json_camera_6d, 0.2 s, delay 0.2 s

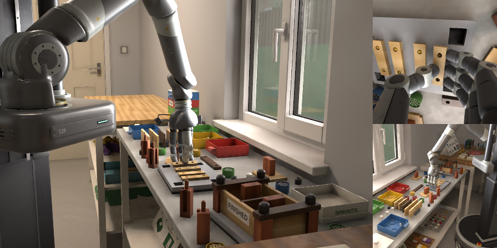R -5 123 1312, 4 100 1, -24 -1 97, 8, tips 0 -4 171, 30 28 178, 0 28 178, -30 28 177. Base. Camera 1176, 0 -98 -18
{"arm": {"position": [-0.005, 0.123, 1.312], "rotation": [-0.971, 0.041, -0.235, -0.236, -0.005, 0.972], "gripper": 0.008, "thumb": [0.000, -0.004, 0.171], "index": [0.030, 0.028, 0.178], "middle": [0.000, 0.028, 0.178], "ring": [-0.030, 0.028, 0.177]}, "base": [0.000, 0.000, 0.000]}

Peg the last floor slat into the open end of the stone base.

{"arm": {"position": [-0.005, 0.128, 1.313], "rotation": [-0.971, 0.042, -0.235, -0.236, -0.006, 0.972], "gripper": 0.000, "thumb": [0.000, 0.005, 0.166], "index": [0.030, 0.026, 0.177], "middle": [0.000, 0.024, 0.177], "ring": [-0.030, 0.025, 0.176]}, "base": [0.000, 0.000, 0.000]}
